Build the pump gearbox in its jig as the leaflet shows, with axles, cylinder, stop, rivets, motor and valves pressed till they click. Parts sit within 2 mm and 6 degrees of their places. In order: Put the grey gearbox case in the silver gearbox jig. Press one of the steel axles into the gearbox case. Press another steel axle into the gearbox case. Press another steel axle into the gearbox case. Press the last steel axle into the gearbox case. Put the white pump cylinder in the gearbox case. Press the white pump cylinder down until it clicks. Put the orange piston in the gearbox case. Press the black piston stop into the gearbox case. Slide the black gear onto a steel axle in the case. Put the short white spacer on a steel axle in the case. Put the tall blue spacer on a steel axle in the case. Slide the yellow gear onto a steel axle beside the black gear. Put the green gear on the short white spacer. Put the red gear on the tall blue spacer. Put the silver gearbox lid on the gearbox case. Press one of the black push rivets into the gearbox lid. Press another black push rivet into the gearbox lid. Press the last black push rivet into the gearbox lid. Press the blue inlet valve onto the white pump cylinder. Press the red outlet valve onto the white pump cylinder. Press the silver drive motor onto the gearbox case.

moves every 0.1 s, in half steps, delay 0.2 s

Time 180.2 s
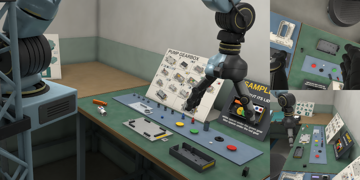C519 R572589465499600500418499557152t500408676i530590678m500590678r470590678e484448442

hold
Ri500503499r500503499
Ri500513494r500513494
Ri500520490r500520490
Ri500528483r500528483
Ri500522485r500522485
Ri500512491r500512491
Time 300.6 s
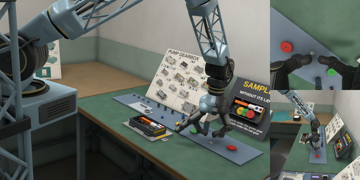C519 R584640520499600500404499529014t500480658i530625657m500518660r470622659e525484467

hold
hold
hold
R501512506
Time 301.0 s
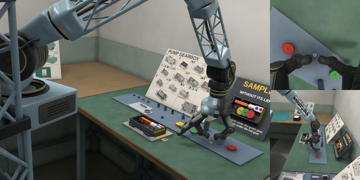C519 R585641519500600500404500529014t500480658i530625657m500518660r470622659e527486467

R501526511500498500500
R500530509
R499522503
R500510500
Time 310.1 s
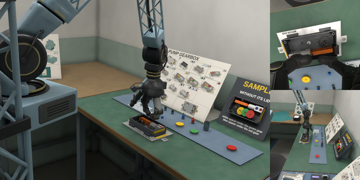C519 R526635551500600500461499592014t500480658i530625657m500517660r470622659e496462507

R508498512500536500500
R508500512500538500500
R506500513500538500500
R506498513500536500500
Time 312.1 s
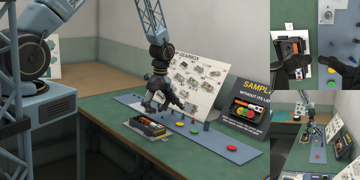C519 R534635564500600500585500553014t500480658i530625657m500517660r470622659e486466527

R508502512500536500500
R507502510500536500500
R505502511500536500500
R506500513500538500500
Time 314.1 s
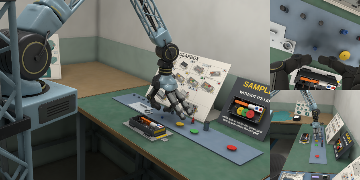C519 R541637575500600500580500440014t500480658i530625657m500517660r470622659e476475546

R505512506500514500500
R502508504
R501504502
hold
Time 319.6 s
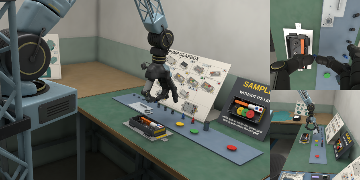C519 R531621563500600500576500565004t500485658i530596676m500512660r470596676e479458522

R488488481500462500500
R490490480500462500500
R490490480500462500500
R490488480500462500500
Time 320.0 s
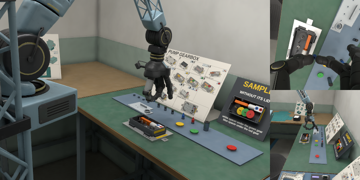C519 R529619559500600500554500584004t500485658i530596676m500512660r470596676e479454516

R489490479498462501500
R489492479498462501500
R490494480500462500500
R491494478500462500500
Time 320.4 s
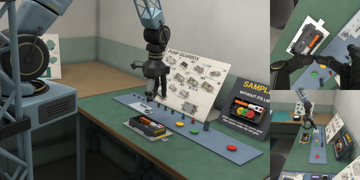C519 R527616555500600500527500596004t500485658i530596676m500512660r470596676e479452510

R489496479498462501500
R491498478498462501500
R491498478500462500500
R491500478500462500500
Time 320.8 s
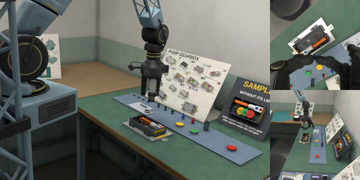C519 R524615550500600500498500600004t500485658i530596676m500512660r470596676e479450504

R490502476500462500500
R491504478500462500500
R493504477500462500500
R493508477498462501500
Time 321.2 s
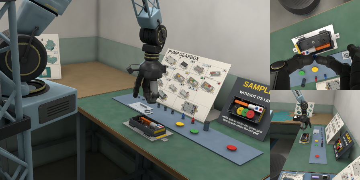C519 R522616545500600500469500595003t500485658i530596676m500512660r470596676e480449499

R494512479500462500500
R497510486500472500500
R498504492500486500500
hold
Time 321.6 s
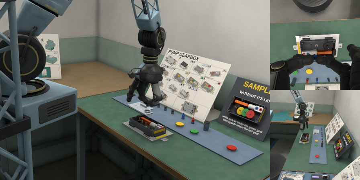C519 R521617541500600500443500582003t500485658i530596676m500512660r470596676e483449495

R500500500
hold
R500504496500492500500t500506496m500494498r500499501
R499510489500476500500
R499518485500466500500
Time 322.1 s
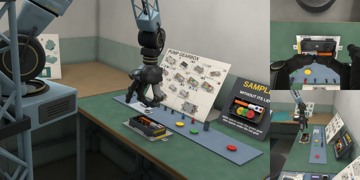C519 R521618540500600500441500580003t500485658i530596676m500512660r470596676e483449494

R500520487500462500500
R502522490500460500500m500492496
R504522494500462500500
R505524497500462500500t500504498m500491495
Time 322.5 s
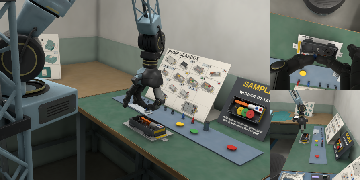C519 R521622537500600500422500562003t500486657i530596676m500513661r470595677e488451491

R505522497499462498500
R506524499499462498500
R507522501500462500500
R508522503500462500500
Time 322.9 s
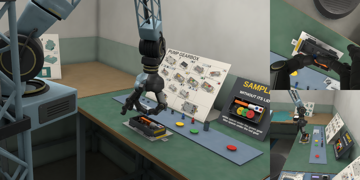C519 R522626537500600500408500540003t500486657i530596676m500513661r470595677e493454491

R508520503500462500500
R507520505500470500500
R507520505500482500500
R507514505500490500500
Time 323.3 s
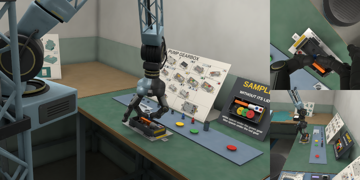C519 R523631537500600500401500512003t500486657i530596676m500513661r470595677e499458490

R504506503
hold
hold
Rt500503499m500491494
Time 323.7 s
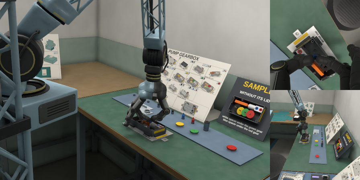C519 R525634538500600500400500502003t500486657i530596676m500513661r470595677e502461491

hold
hold
R500502500
R498508501503500501500
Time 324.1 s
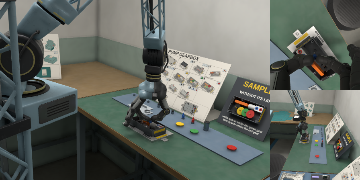C519 R525634538500600500400500503003t500485658i530596676m500512660r470595677e502461491

R499510503
R500508500
R500506500501500502500
hold
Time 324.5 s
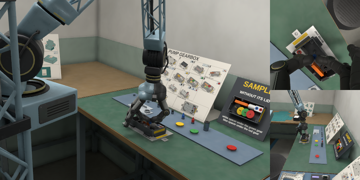C519 R525635538500600501400499503003t500485658i530596676m500512660r470595677e503462491

R500504500
R500506500
R500508500
R500508500
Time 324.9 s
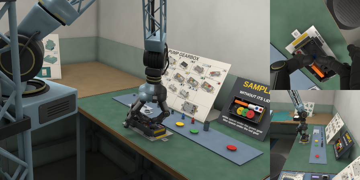C519 R525636538499600501400499503003t500485658i530596676m500512660r470595677e504463491

R500508500
R500508500
R500510500
R500510500
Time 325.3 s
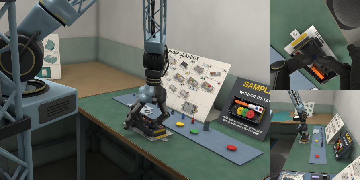C519 R525638538499600501400499503003t500485658i530596676m500512660r470595677e505464492

R500508500
hold
R500500500
hold
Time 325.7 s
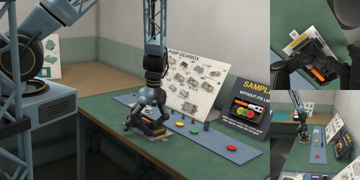C519 R525640538499600501400499503003t500485658i530596676m500512660r470595677e506465493

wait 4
Rt500504497m500494497
Rt500502499m500497499
R500498500t500499500m500501500
hold
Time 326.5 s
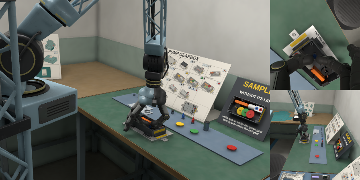C519 R525640538499600501400499503003t500485658i530596676m500512660r470595677e505465493

Rt500498500
Rt500497500i500508496m500503500r500508496
Rt500494500i500516491m500507500r500517491
Rt500492500i500521487m500510500r500521487
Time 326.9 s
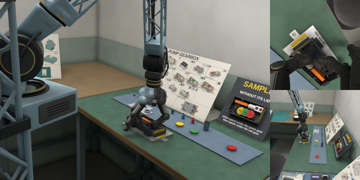C519 R525640538499600501400499503005t500484658i530597676m500512660r470595677e505465493

Rt500489500i500518487m500511500r500519487
Rt500486500i500510492m500511500r500513489
Rt500485501i500505496m500509501r500509493
Rt500486501i500506494m500510501
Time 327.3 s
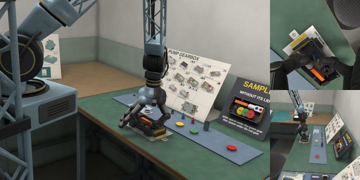C519 R524640538499600501400499503020t500477657i530618663m500521659r470618663e505465493

Rt500490501i500508493m500508501r500505496
Rt500493502i500505496m500508502
Ri500505496
Rt500499502
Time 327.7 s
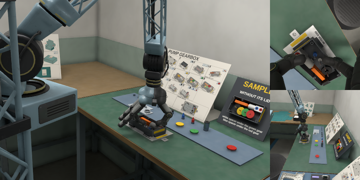C519 R525639538499600501400499503042t500464657i530621660m500529659r470623659e505465493

Rt500501501
Rt500502501m500503502
Rt500503501i500502498
Rt500504501m500502502
Rt500504501
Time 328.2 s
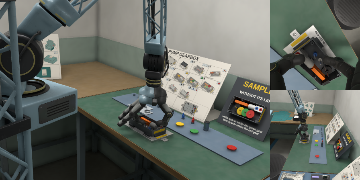C519 R525639538499600501400499503045t500463658i530623658m500531659r470625657e505465493

Rt500504500m500501502
Rt500504500
Rm500501502
Rt500503500m500501502
Rm500501502
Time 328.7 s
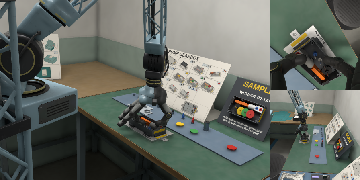C519 R525639538499600501400499503040t500467658i530623659m500531660r470625657e505465492

R499502498
R499496498m500500502
R500490500
R510482506499506498500t500499499
R525478514499512498500m500499499
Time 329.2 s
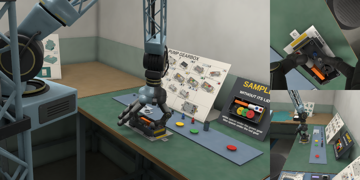C519 R525638538499600501400499503037t500470659i530623659m500530661r470625657e505464492

R544482525500520500500
R559488533500530500500
R568494538500534500500
R570498541500534500500m500500499
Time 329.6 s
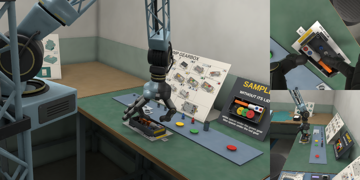C519 R531635542499600501401499514037t500469658i530623659m500529661r470625657e505464491

R570502541500534500500
R570506541499534498500
R566510538499534498500
R563516536499532498500
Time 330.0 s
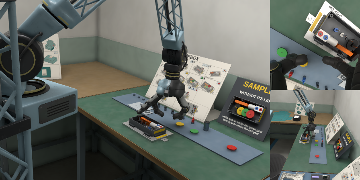C519 R547634551499600501408499540037t500469658i530623659m500529660r470625657e509469494

R547520528499524498500
R530524519501514497500
R513516509501506497500
hold
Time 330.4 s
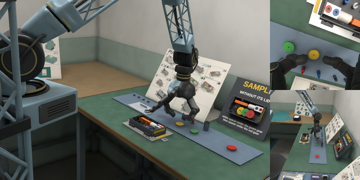C519 R558638558499600500418500558037t500469658i530623659m500529660r470625657e514477501

hold
hold
hold
R501516502
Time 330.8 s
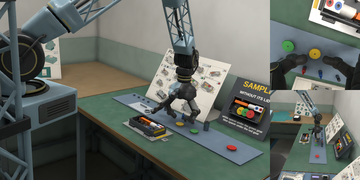C519 R559640558500600500419500559037t500469658i530623659m500529660r470625657e515479502

R500528504
R500530504
R500524500
R500514500
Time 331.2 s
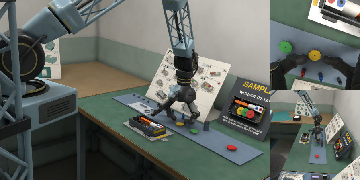C519 R560644559500600500419500559037t500469658i530623659m500529660r470625657e516481504

hold
hold
hold
Rt500503500i500502498m500497500
Rt500505500m500495500
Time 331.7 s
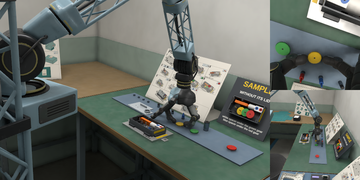C519 R560646559500600500419500559037t500469658i530623659m500529660r470625657e517483505

hold
Rt500504500m500495500
Rm500495500
Rt500499499i500502498m500498499r500499501
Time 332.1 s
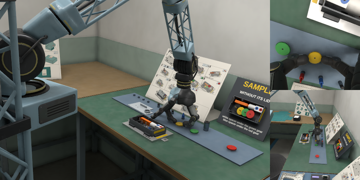C519 R560646559500600500419500559029t500473658i530622659m500525660r470625657e517483505

Rt500500499i500499500m500496498r500496503
Ri500497502r500494505
Rt500503499i500497503m500495498r500493506
Ri500499501m500496499r500492506
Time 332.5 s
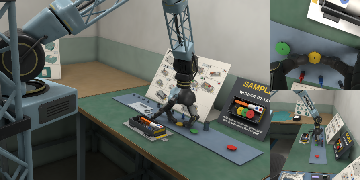C519 R560646559500600500419500559028t500472657i530619662m500523659r470622659e517483505

R500496500r500492506
R500490500i500499501r500495503
R496474497t500504499m500496499r500495503
R489454496500496500500i500497502m500495498r500494504
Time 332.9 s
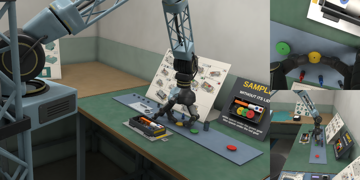C519 R559646559500600500419500559027t500473658i530617664m500523660r470614666e517483505

R472438494500490500500t500505498i500496503m500493498r500492505
R448434486500486500500t500505498i500496503m500492497r500492505
R428442482500486500500i500494504r500492504
R413456479499486503500t500506498i500495503r500493504
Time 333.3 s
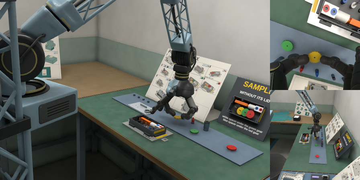C519 R555635558501600500417500555026t500473658i530613666m500523660r470606671e513476501

R406474478499484503500r500494503
R403488477498484501500i500495503r500495502
R402502478498486501500i500494504
R404518479499486503500
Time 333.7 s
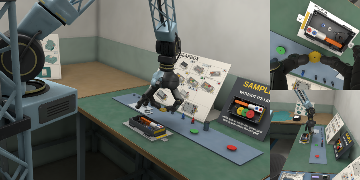C519 R537627553501600501411500545026t500473658i530608670m500523660r470598675e502463497

R423530480501488502500
R452536488500492500500i500500499r500499501
R476530496498494501500
R492516497i500500499
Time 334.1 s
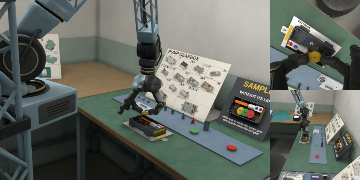C519 R518631549501600501407501537026t500473658i530602674m500523660r470595676e495458500

R501504497i500495502
Ri500493503
hold
hold
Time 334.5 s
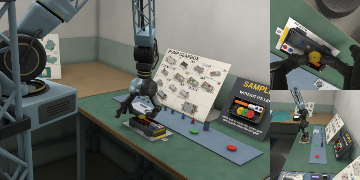C519 R517634548500600500406500535026t500474658i530598674m500523660r470594677e495460503

hold
R500502500503500501500
R500506500509500500500
R501508497509500500500
R501508497
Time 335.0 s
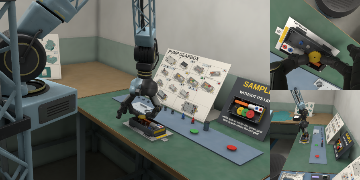C519 R517635549500600501406500535026t500474658i530596675m500523660r470594677e496460502

R500506500
R500506500
hold
R500504500
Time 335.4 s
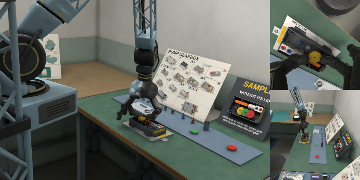C519 R517636548500600504406499535026t500474658i530596675m500523660r470594677e497461502

R500506500
R500508500
R500510500
R500510500
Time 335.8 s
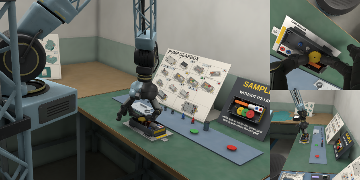C519 R517637548500600504406499535026t500474658i530596675m500523660r470594677e498462503

R500510500
R500508500
R500506500
hold
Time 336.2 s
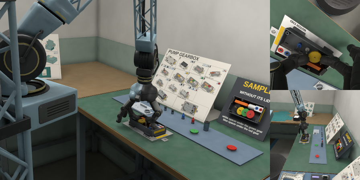C519 R517639548500600504406499535026t500474658i530596675m500523660r470594677e499463504

hold
R500500500
hold
Rt500503498m500496498
R500498500t500501500m500499500
Rt500499500m500501500
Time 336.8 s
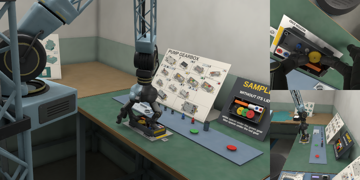C519 R517640548500600504406499535026t500474658i530596675m500523660r470594677e499464505

R500496500
R500492500t500498500m500502500
R499488498t500496500i500512494m500505500r500513493
R512482496500502500500t500496500i500517491m500505500r500517491
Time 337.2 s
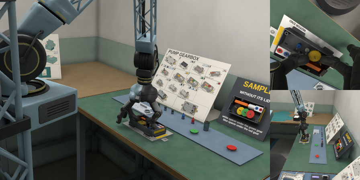C519 R517640548500600504406499535027t500473658i530596675m500523660r470594677e499463505

R534476496500506500500i500517490r500517490
R564476495500510500500i500516489r500516489
R589482489498512501500i500513490r500514489
R601490488498514501500
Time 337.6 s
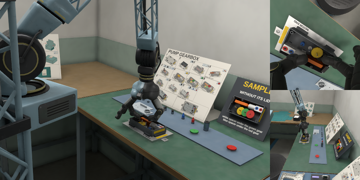C519 R520636548500600504407499537035t500470658i530611668m500528661r470610669e499462501

R606496488498516501500i500505496r500506495
R605500490497516499500
R605504490497514499500i500501499
R604510488497514499500
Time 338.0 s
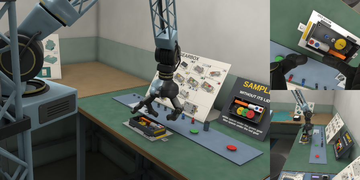C519 R541633546500600503411498546036t500469658i530623658m500529661r470623658e506466492

R604516488497516499500
R587522490497514499500i500503497
R560528495499508498500
R534524496499504498500
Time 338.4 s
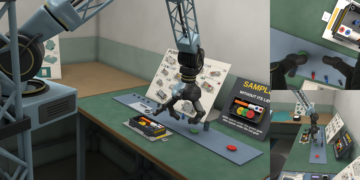C519 R563635543500600501417499556037t500469658i530622660m500529661r470624657e516475489

hold
R500502500
hold
hold
